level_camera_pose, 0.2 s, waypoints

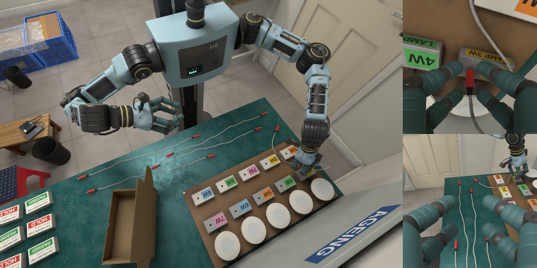R -71 496 330, 86 39 32, 34 2 -94, 27, tips 19 -21 131, 19 22 131, -19 22 131, -19 -21 131. L 429 742 238, 23 93 -27, 76 0 65, 14, tips 19 15 131, 19 -15 131, -19 -15 131, -19 16 131. Base. Camera 816, 2 88 47, 100 -2 0
R482624333586539532534502406027t500500500i500500500m500500500r500500500 L607686310523593473576500565014t500500500i500500500m500500500r500500500 B500500500

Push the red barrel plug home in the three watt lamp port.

R482624333586539532534502406028 L608686310523593473576500565005t500495500i500505500m500506500r500495500
